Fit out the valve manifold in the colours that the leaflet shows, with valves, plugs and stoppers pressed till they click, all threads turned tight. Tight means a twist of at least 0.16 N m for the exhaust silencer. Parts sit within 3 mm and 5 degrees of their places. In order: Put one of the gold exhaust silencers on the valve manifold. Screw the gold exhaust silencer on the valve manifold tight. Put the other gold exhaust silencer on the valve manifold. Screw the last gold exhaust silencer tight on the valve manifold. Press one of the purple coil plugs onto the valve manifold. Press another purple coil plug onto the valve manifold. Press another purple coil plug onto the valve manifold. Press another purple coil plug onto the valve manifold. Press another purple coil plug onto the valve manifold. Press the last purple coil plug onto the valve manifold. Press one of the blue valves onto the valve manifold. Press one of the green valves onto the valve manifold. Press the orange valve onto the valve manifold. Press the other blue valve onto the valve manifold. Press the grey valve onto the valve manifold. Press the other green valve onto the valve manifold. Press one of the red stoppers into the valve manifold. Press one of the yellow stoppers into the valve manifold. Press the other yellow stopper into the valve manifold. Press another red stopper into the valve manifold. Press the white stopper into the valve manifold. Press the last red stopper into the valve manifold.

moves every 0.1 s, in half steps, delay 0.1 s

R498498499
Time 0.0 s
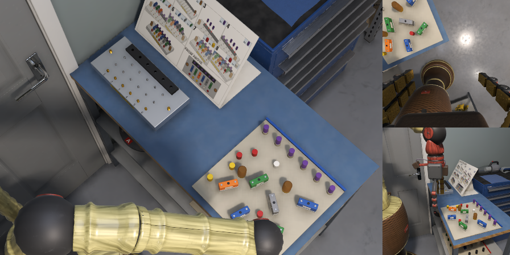C566 R528844311500600500537500407132e433729308

B500500506
B500500520
B500500538
B500500552
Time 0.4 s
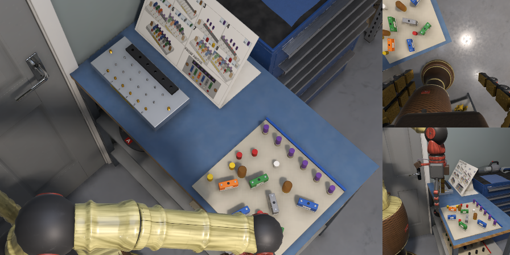C566 R528844317499600500542500409132e433729309

B500500560
B500500560
B500500552
B500500538
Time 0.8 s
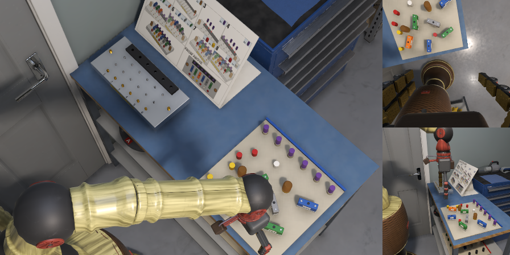C566 R524844336499600500555500417132e432729313

B500500520
hold
hold
hold
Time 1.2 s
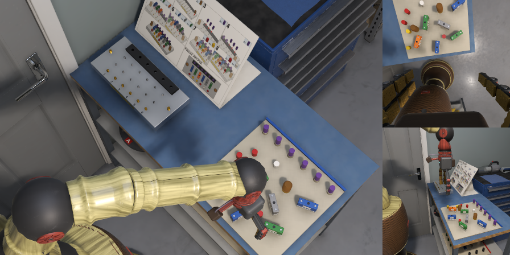C566 R522844342500600500560500420132e432729315

hold
hold
R509508508500500500460
R520520519500500500460
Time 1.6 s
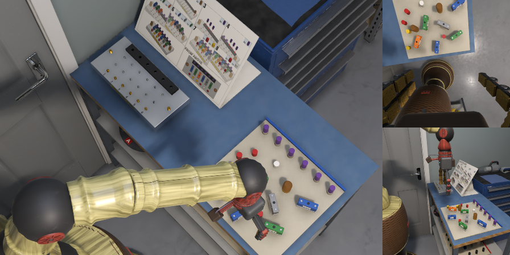C566 R523844343500600500560500420132e433730316

R535534530500500500460
R545542540
R552552547
R555558550501498499460
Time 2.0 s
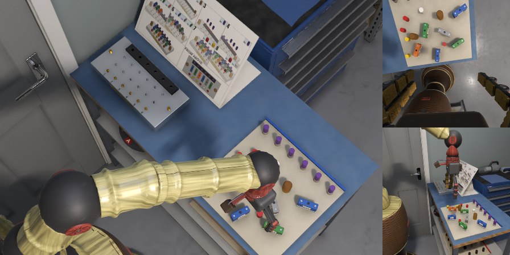C566 R533854351499600499559500420125e446734321

R555560550503498497460
R555560550503498497460
R554560548503500497460
R554562548500500497460
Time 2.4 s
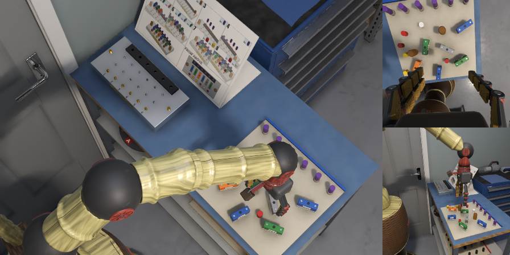C566 R543866361499600500560500420094e458740327

R554564548500498497460
R552564550503498497460
R548560543503500497468
R542552537
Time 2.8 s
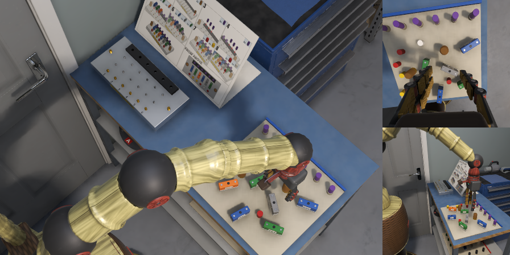C566 R555880371499600500561500421057e472751335

R533542529
R525530523
R514518514
R507508507
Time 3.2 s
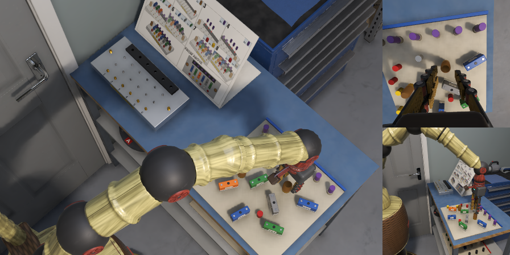C566 R562890377499600500561500420039e482761341

R503502503
hold
hold
hold
hold
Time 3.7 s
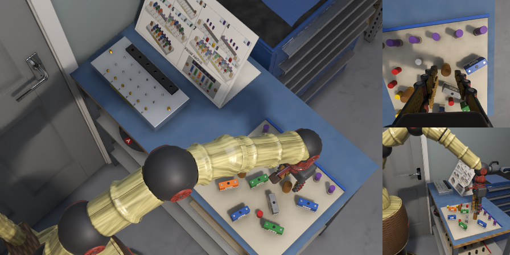C566 R562890378500600500561500420039e482762341

hold
R496492499
hold
hold
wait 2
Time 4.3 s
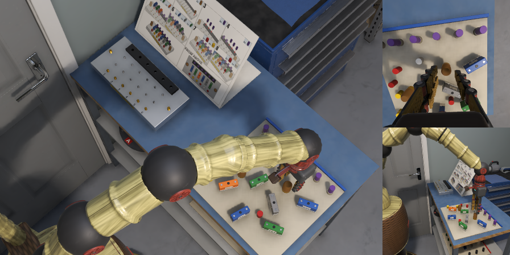C566 R562890378500600500561500420039e482761341

R497514497
R494530497
R494538497
R499530499
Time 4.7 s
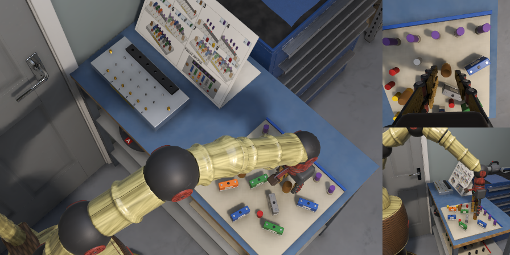C566 R562894378500600500561500420039e483763342

R499522499
R499514499
R497506500
hold
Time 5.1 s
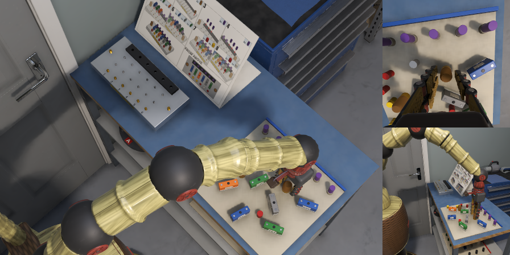C566 R562899378500600500561500420039e485766343

hold
R499496499500498500461
hold
R499496499500500500500
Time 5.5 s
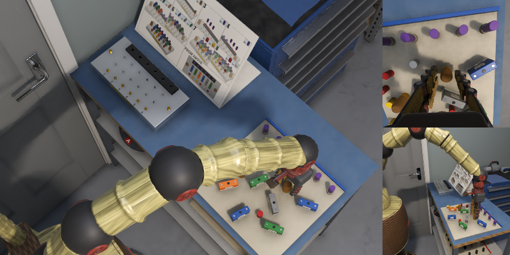C566 R562899378500600500561500421039e485766343

hold
hold
hold
hold
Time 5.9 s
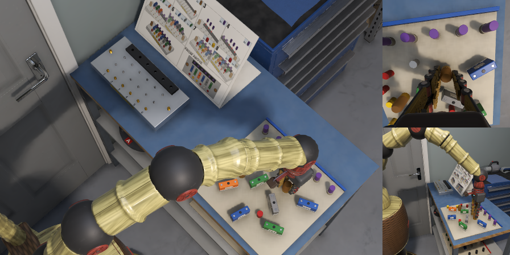C566 R562899378500600500561500421026e485766343

hold
hold
hold
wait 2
R499478499
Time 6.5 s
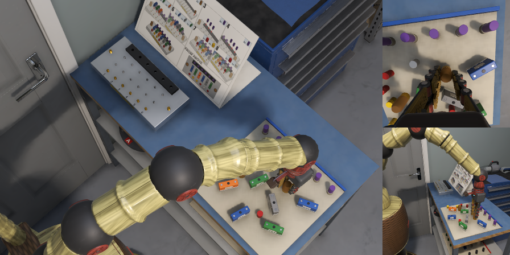C566 R562899378500600500561500421025e485766343

R497456500
R492428503
R480418509
R457426528
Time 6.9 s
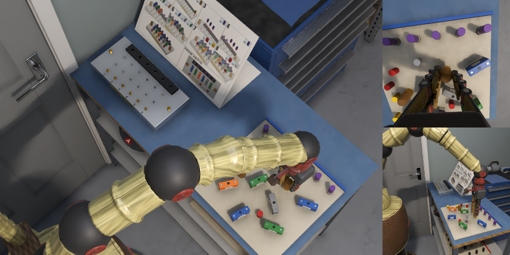C566 R561889378500600500561500421025e480759341

R429448548
R412470563
R408484565
R408494565
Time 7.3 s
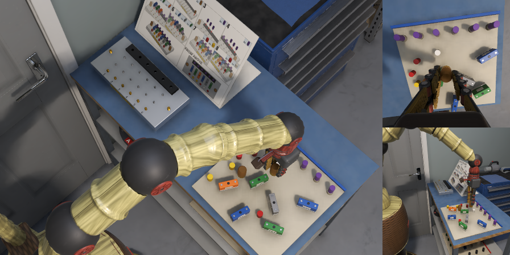C566 R549880387501600500561499421025e471753343

R408496565501498501500
R408494565
R408494562
R408496562
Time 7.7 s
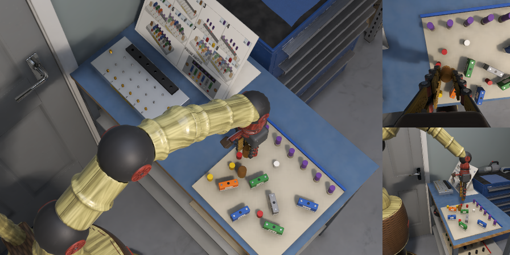C566 R529880401501600500562499421025e461749348

R408498562
R410498563
R410498563
R410498563
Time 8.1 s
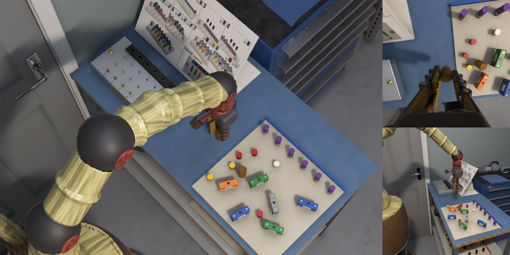C566 R510880415501600499562499421025e451747353

R410498563501498501500
R410500563
R411500562
R418504557
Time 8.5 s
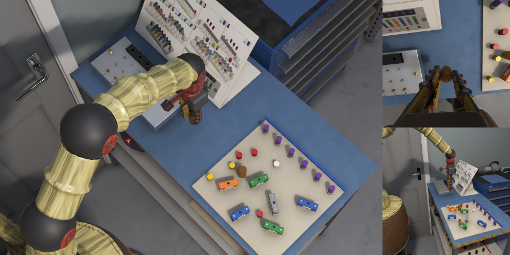C566 R488881431501600499562499422025e441747361

R428508550
R446516537
R461520524
R478518512
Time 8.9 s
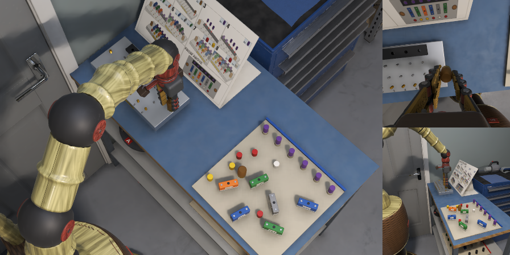C566 R474884441501600499562499422025e437750366

R492510503
R499502499
R500498497
hold
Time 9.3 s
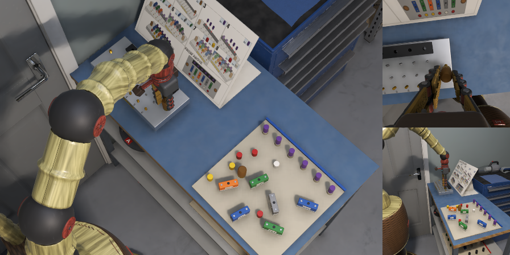C566 R472886442500600500562500422025e437750367

hold
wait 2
R501496496
hold
hold
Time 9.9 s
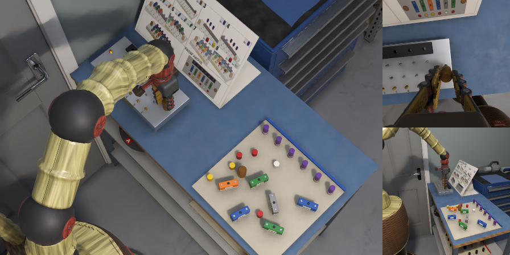C566 R473887442500600500562500422025e437750367

hold
R499498499
R499504501
R501508501
R504510501
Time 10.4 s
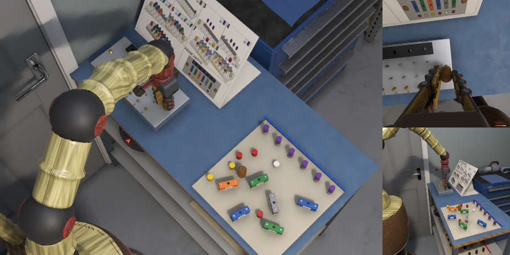C566 R473888442500600500562500422025e438751368

R504508501
R503506500
R500504497
R498506496
